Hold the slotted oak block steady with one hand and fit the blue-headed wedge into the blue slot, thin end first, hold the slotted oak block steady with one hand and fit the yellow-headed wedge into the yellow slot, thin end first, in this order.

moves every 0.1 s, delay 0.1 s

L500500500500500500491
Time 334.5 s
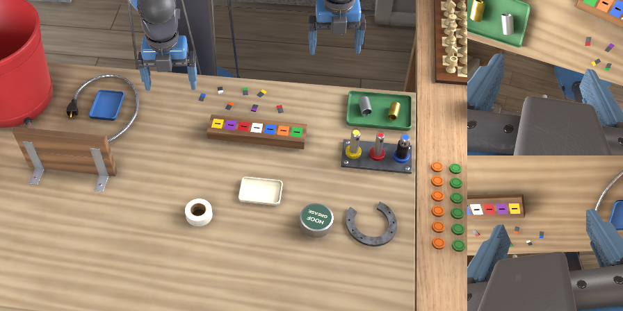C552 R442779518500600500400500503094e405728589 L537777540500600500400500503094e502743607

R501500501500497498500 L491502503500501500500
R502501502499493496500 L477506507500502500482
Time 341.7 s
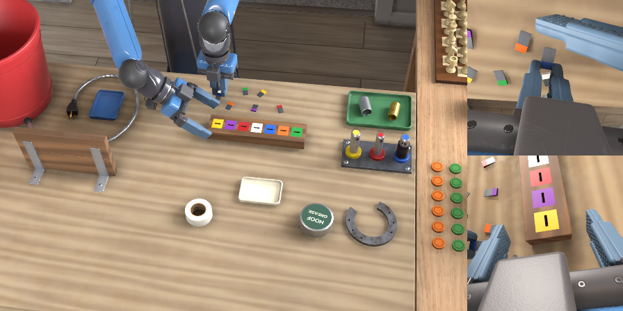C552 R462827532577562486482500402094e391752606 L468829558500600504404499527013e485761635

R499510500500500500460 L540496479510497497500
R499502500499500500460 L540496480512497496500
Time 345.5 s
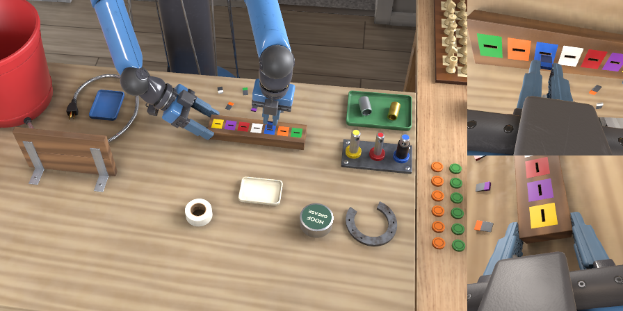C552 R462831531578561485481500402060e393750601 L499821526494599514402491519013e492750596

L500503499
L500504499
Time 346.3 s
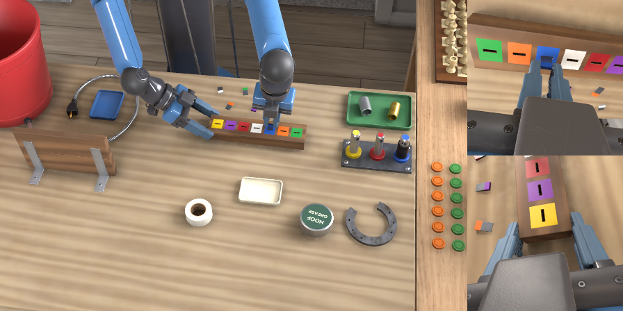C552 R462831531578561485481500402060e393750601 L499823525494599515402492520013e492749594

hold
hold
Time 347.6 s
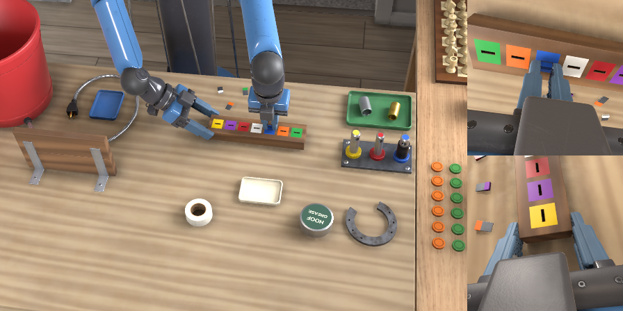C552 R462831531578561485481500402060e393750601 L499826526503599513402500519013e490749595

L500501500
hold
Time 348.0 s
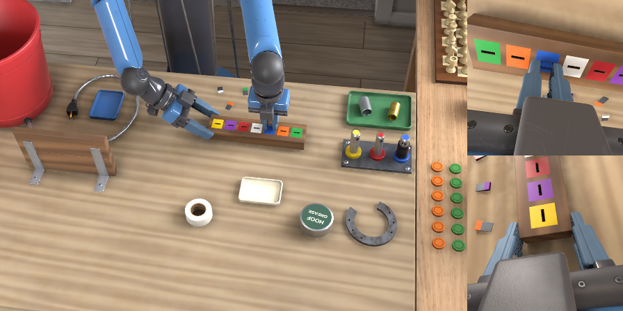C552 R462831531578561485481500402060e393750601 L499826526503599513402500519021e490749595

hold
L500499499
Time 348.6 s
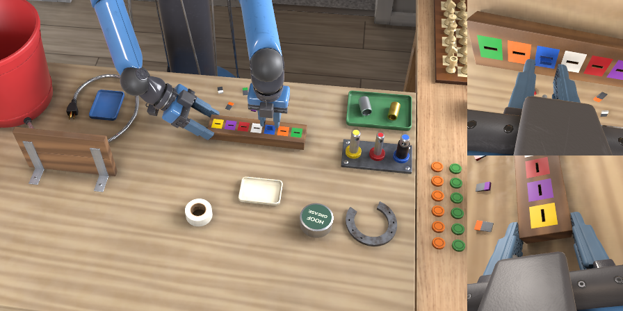C552 R462831531578561485481500402060e393750602 L499822526503599513402500521025e490750596

L499496529498512502500
L499500534497515502503
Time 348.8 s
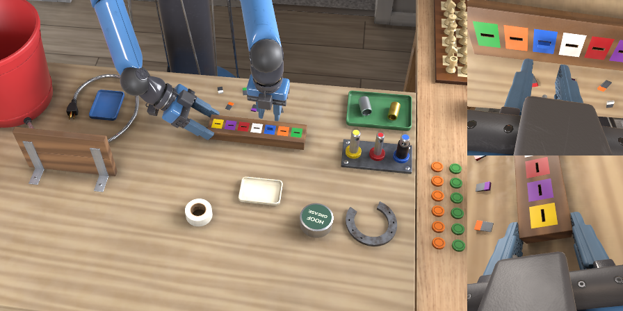C552 R462831531578561485481500402060e393750602 L498821531503599511404499528030e489753602

L498503537497516502500
L498503537497516502500
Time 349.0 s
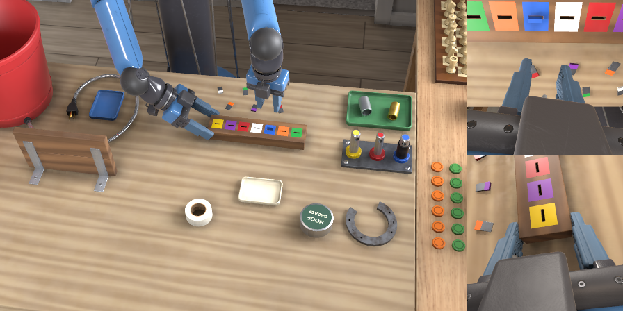C552 R462831531578561485481500402060e393750602 L498821539502600509408499539033e489756611

L498503537497516502500
L498504536497516502505
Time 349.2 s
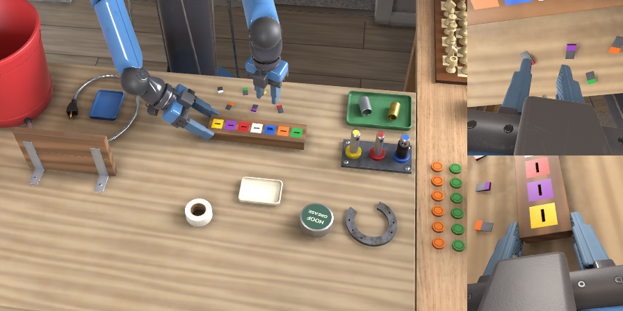C552 R462831531578561485481500402060e393750601 L498822550501600505415498553033e487760626

L499505535497515501500
L499505532497514501500
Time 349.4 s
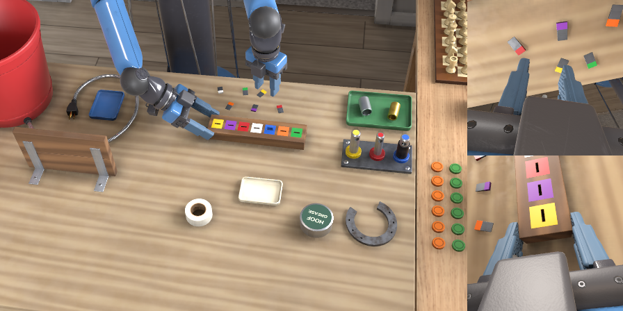C552 R462831531578561485481500402060e393750601 L498822556501600503421499561038e487760631

L499509524498511501500
L499512516499507500500
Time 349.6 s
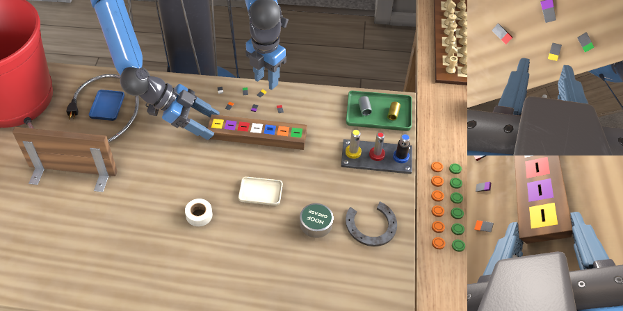C552 R462831531578561485481500402060e393750601 L497824562500600501427500569038e486761639

L499509508
L500503502500501500503
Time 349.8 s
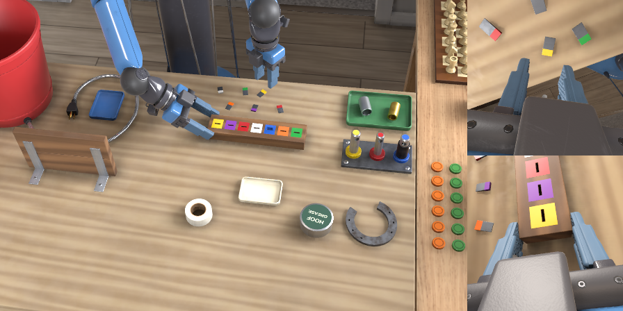C552 R462831531578561485481500402060e393750601 L497826565500600500430500572038e485761643

hold
L500500500
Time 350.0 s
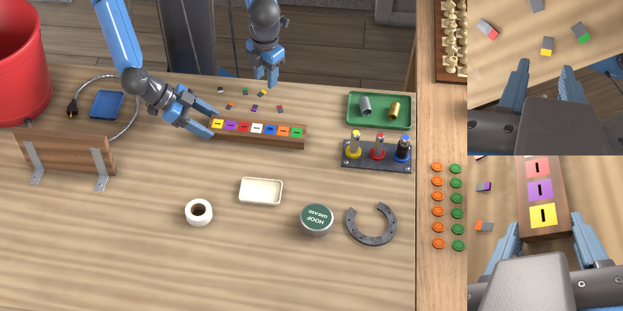C552 R462831531578561485481500402060e393750602 L497827565500600500431500572038e485761644

hold
hold
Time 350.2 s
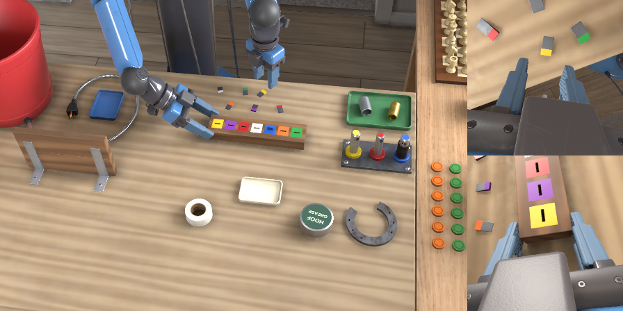C552 R462831531578561485481500402060e393750602 L497827565500600500431500572041e485761644

hold
L500509499500500500492
L500517499500500500484
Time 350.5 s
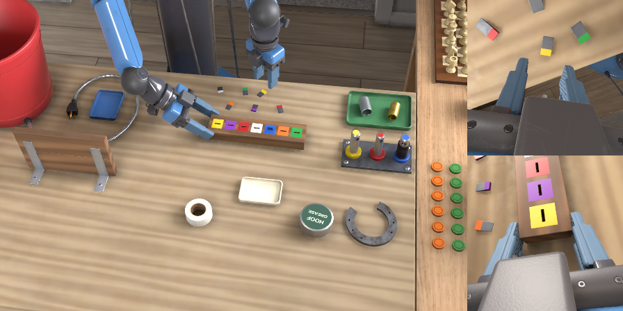C552 R462831531578561485481500402060e393750602 L497828565500600500431500572041e485761644

L500517499
L500514500
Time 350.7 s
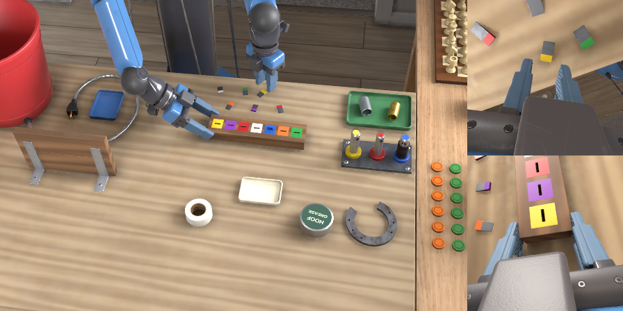C552 R462831531578561485481500402060e393750602 L497831565500600500431500572025e485761643

L500510500
L500506500
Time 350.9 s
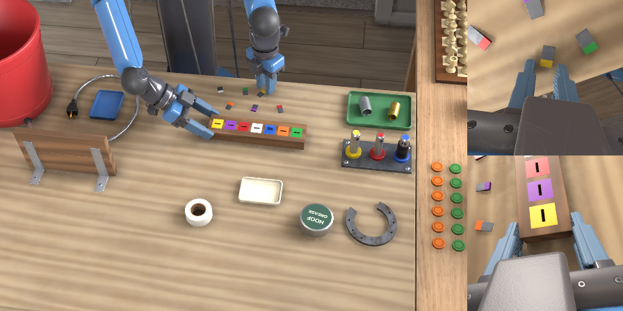C552 R462831531578561485481500402060e393750602 L497834565500600500431500572025e485761643

hold
L500501500
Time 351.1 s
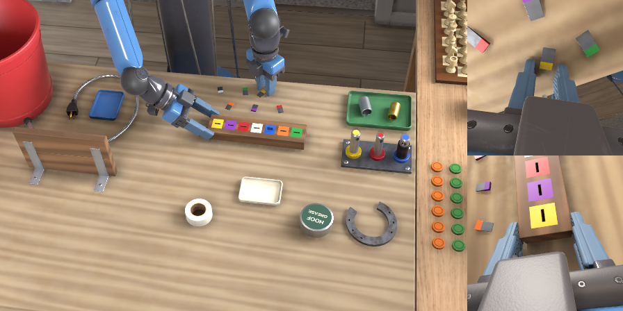C552 R462831531578561485481500402060e393750602 L497835565500600500431500572025e485761643

L500501500500500500475
hold
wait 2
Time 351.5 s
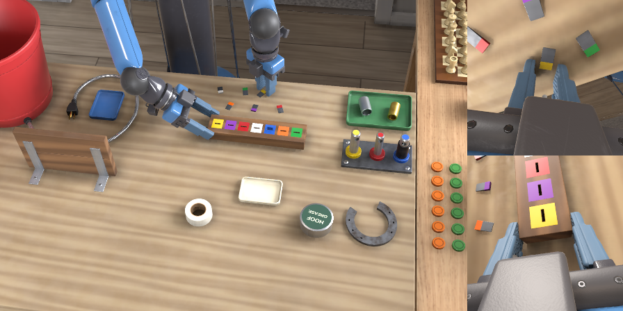C552 R462831531578561485481500402060e393750602 L497835565500600500431500572014e485761643

hold
hold
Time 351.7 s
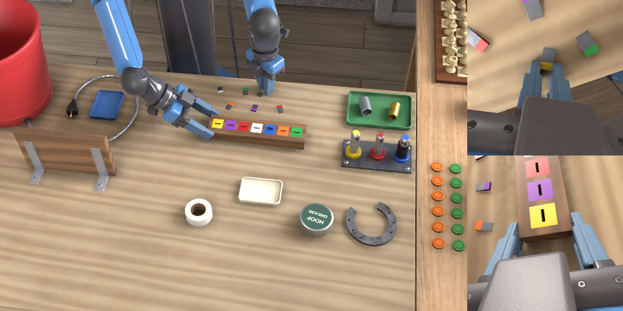C552 R462831531578561485481500402060e393750602 L497835565500600500431500572013e485761643

L500498499
L500492499
L501490500
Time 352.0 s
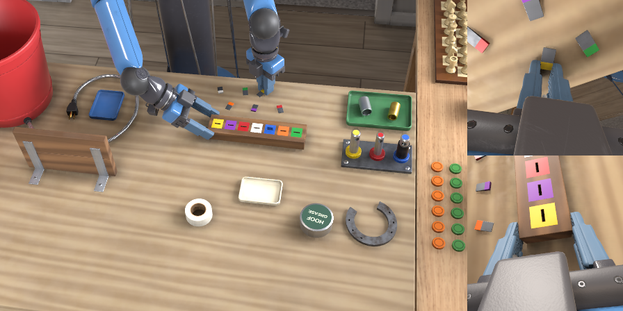C552 R462831531578561485481500402060e393750602 L497835565500600500431500572013e485761643

hold
hold
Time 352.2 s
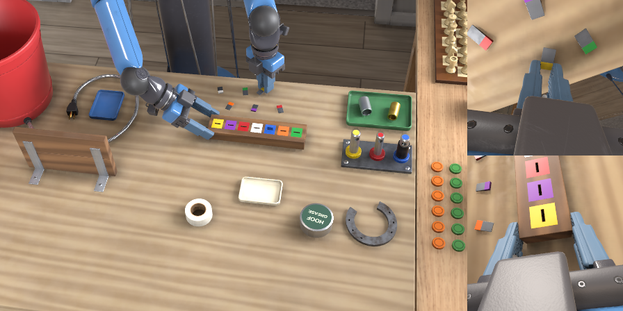C552 R462831531578561485481500402060e393750602 L497832565500600500431500572013e485761643

hold
L495495495500496500508
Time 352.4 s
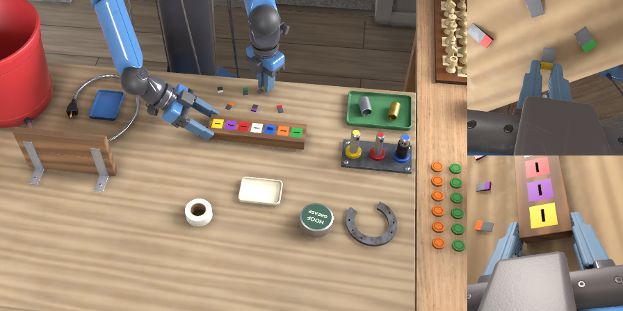C552 R462831531578561485481500402060e393750602 L497832565500600500431500572013e485761643

L490490490501492500500
L485490485503488500500
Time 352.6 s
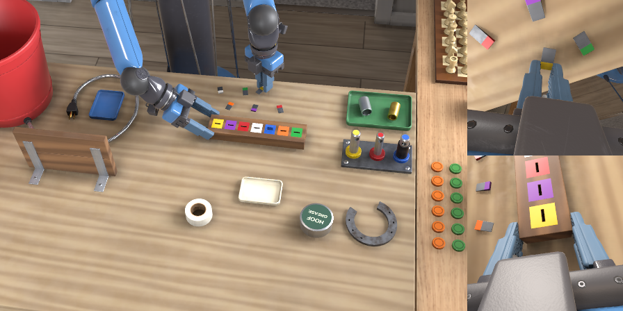C552 R462831531578561485481500402060e393750602 L496831564500600500427500569013e485761643

L483493481505485499500
L482496481507484498500
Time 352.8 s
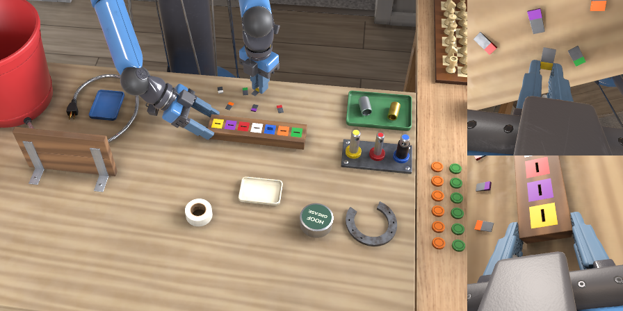C552 R462831531578561485481500402060e393750602 L491829559501600504419499559013e486761636

L482497482508485498500
L483496483509486497500
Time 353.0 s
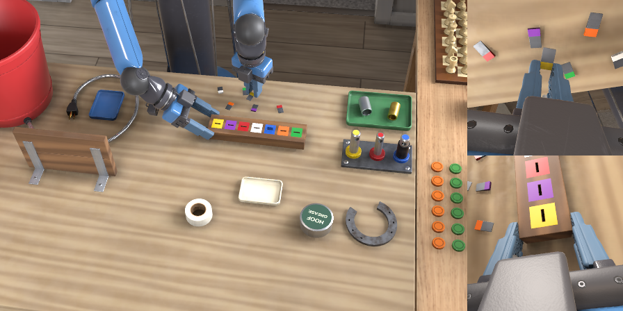C552 R462831531578561485481500402060e393750602 L488828556502600509414497551013e486760632

L484496484511487496500
L485497485512487495500
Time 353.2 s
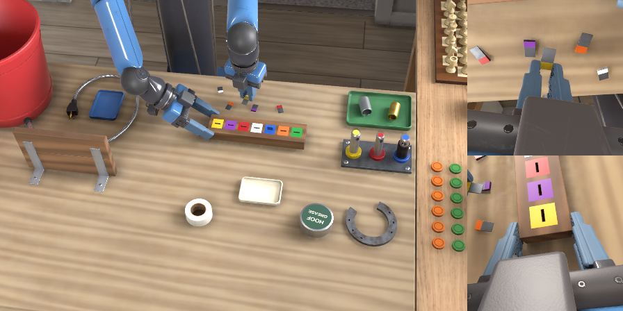C552 R462831531578561485481500402060e393750602 L484827553504599516409497541013e485760625

L486498485512488495500
L488500487512490495500
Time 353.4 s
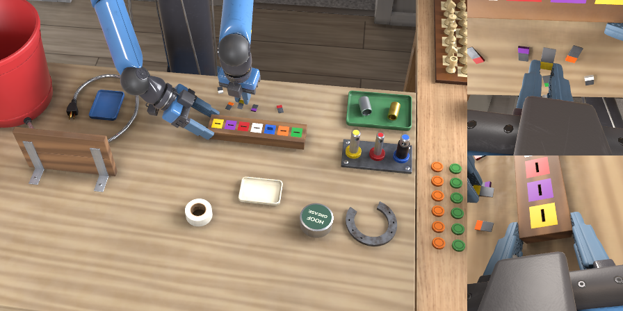C552 R462831531578561485481500402060e393750602 L480827549506596529404497529013e483756610

L490502489510492495500
L493507492507494497500
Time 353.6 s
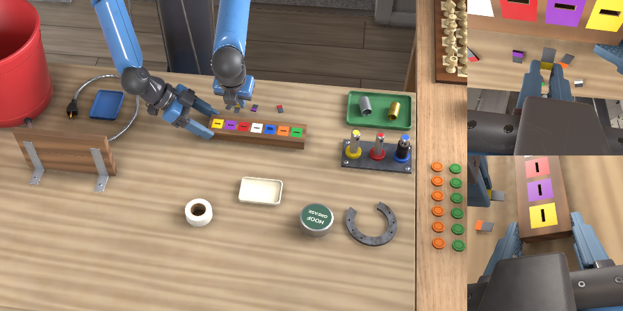C552 R462831531578561485481500402060e393750602 L478827547508593535403499524013e482754605

L495511495505496498500
L497508495
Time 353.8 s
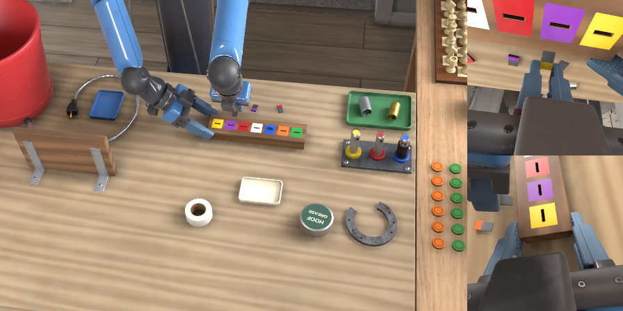C552 R462831531578561485481500402060e393750602 L477830545508591541402500520013e481750596

L499502493
L499498493
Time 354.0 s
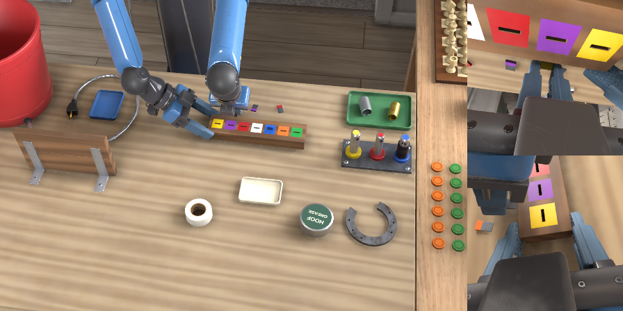C552 R462831531578561485481500402060e393750602 L476830544508591542402500520013e480748593

L499495495
L499493495496500501500
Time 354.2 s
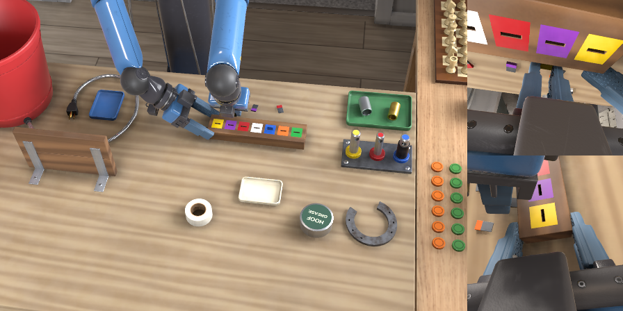C552 R462831531578561485481500402060e393750602 L476830543508591542402500520013e480748593

L499492494492500501500
L499492494488500502508
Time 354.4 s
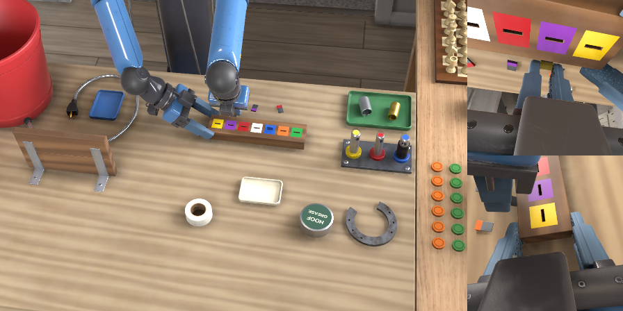C552 R462831531578561485481500402060e393750602 L476828542508592538402500519014e480749594

L499493494485500503500
L499494493483500504500
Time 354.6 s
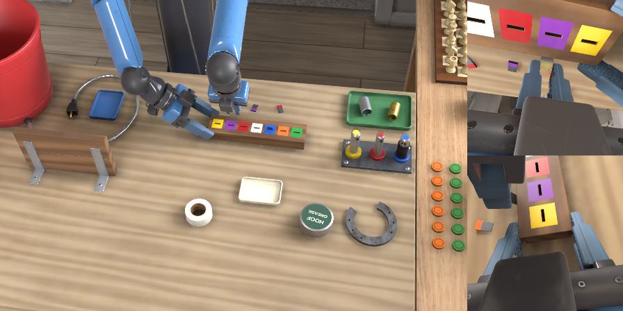C552 R462831531578561485481500402060e393750602 L475826541506596529402500519014e481752600

L499495492483500503500
L499496494485500503500
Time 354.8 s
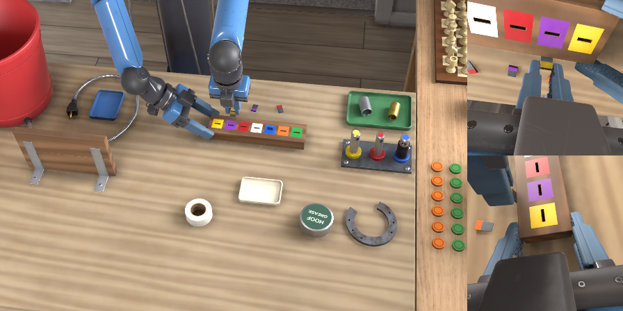C552 R462831531578561485481500402060e393750602 L475825539503599516402500519014e482755607

L499496495487500503500
L500492497492500501500
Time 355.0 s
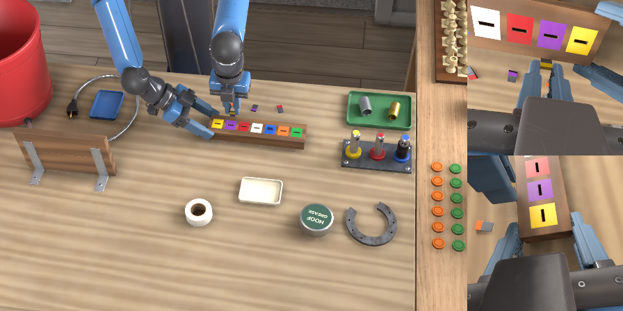C552 R462831531578561485481500402060e393750602 L475824538501600505402500519014e483757613

L499489499497500500500
L494489496500500502500
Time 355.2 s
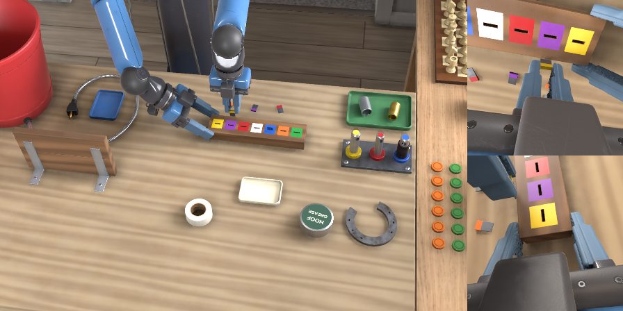C552 R462831531578561485481500402060e393750602 L475822538500600500402500519013e483758617

L488491491501500503500
L482495486501500504500
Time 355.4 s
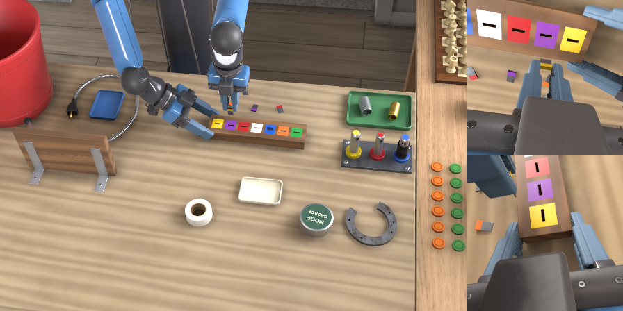C552 R462831531578561485481500402060e393750602 L473819536498600500402498519013e483758616

L479499486501500506500
L484503489501500505500
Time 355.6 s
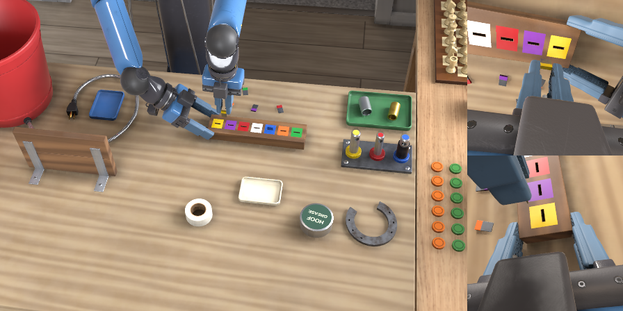C552 R462831531578561485481500402060e393750602 L469819533495600501402495519013e482757613

L491506494
L497505498
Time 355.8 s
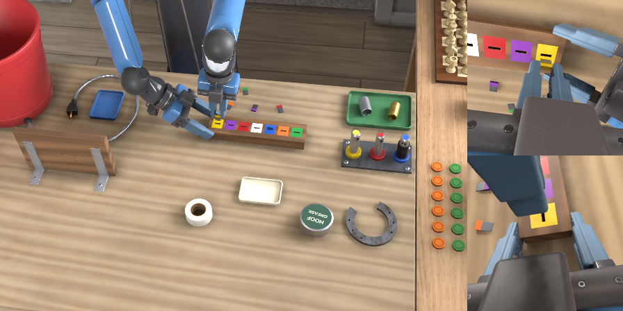C552 R462831531578561485481500402060e393750602 L466820531492600502402492519013e482756610

hold
hold
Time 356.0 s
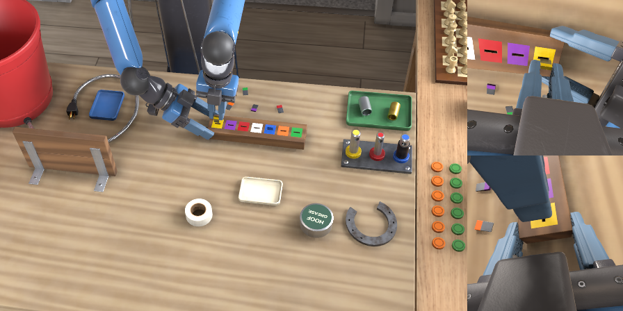C552 R462831531578561485481500402060e393750602 L465821531492600502402492519013e481756609

hold
L500501501498500501490
L501502502495499501500
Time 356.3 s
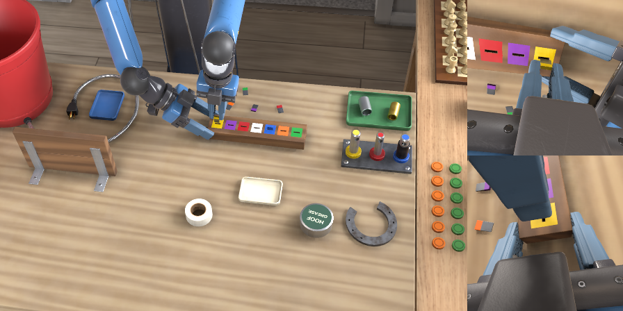C552 R462831531578561485481500402060e393750602 L465821531492600502402492519013e481756609

L501502503494499501500
L501501503495500501500
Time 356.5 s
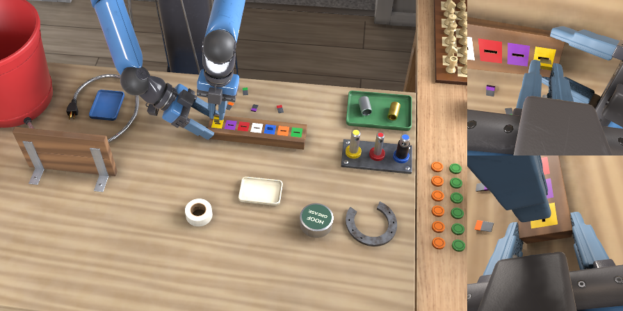C552 R462831531578561485481500402060e393750602 L465821532491600497402492519013e482757613

L501502502497500501500
L500503500
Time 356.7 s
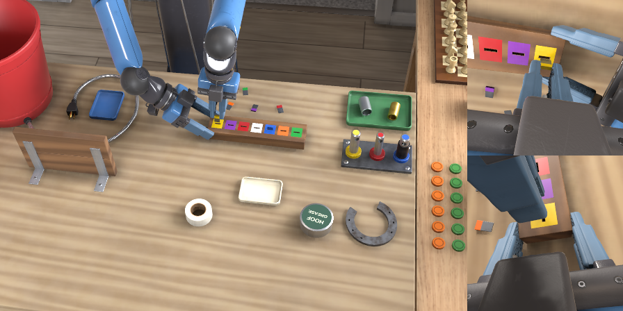C552 R462831531578561485481500402060e393750602 L465821532490599494402492519013e482757615

L500504499
L500504499
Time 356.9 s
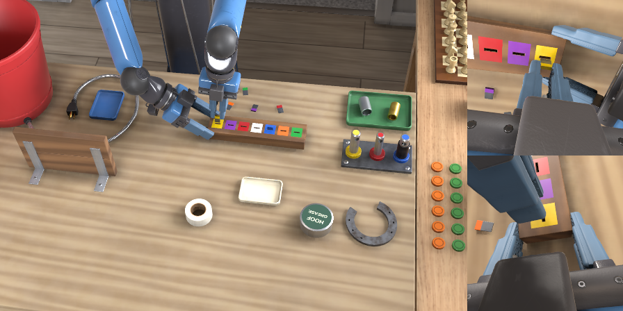C552 R462831531578561485481500402060e393750602 L466822532490599493402491519013e483758616

L500503499
L501502499
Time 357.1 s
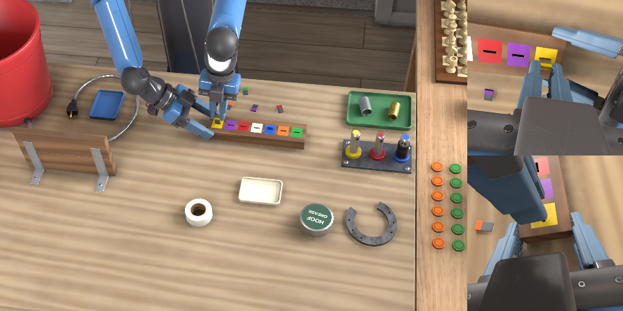C552 R462831531578561485481500402060e393750602 L466823532490599493402491519013e482758615

L502501499
L502501500
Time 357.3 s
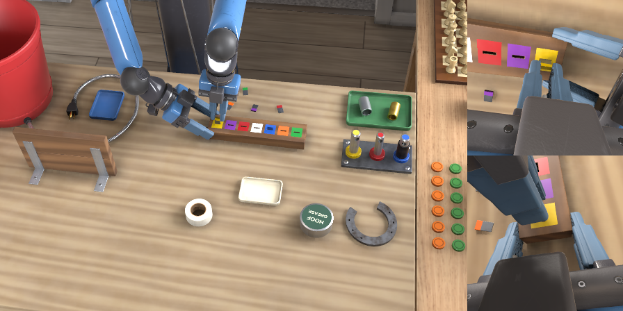C552 R462831531578561485481500402060e393750602 L466823532490599493402491519013e482757615

L501502500499500497500
L500502500499500494500
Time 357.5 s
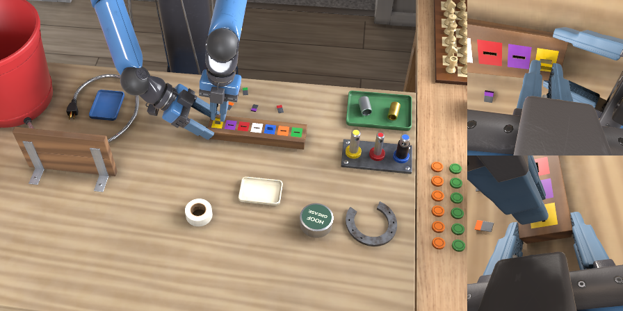C552 R462831531578561485481500402060e393750602 L466823532489599493402491519013e483757615

L500502500
hold
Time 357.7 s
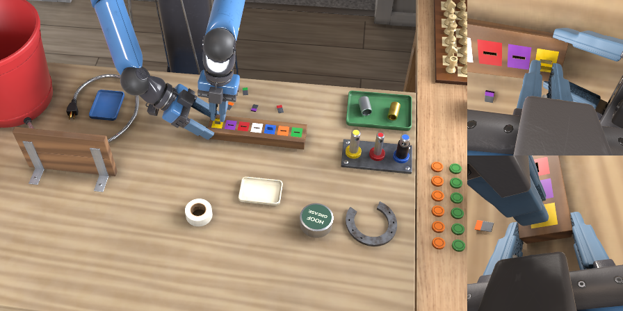C552 R462831531578561485481500402060e393750602 L466824532494599492402495520013e482758615

hold
hold
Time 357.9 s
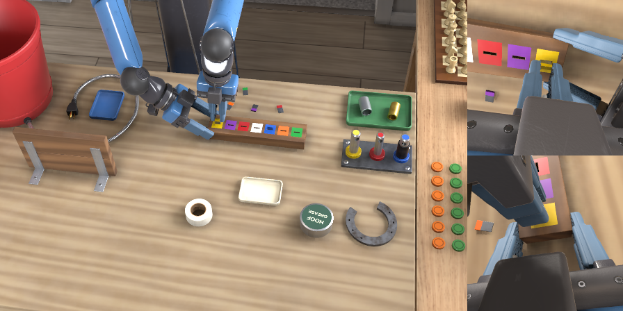C552 R462831531578561485481500402060e393750602 L466824532494600492402496520013e482758615

L500502500499500497500
L500504500499500496500
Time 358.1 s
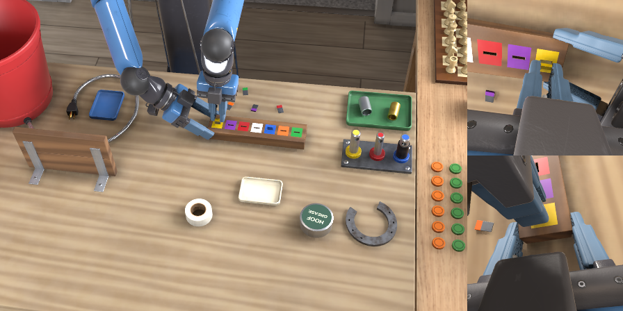C552 R462831531578561485481500402060e393750602 L465824532495600492402496520013e482758615

L500506500500500497500
L500506500
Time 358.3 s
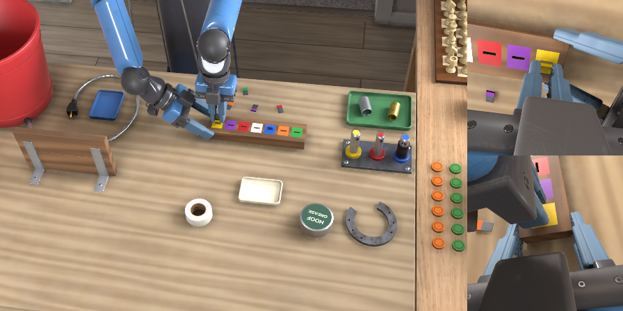C552 R462831531578561485481500402060e393750602 L465825532498600491402500520013e481758615

L500505500
L500504500
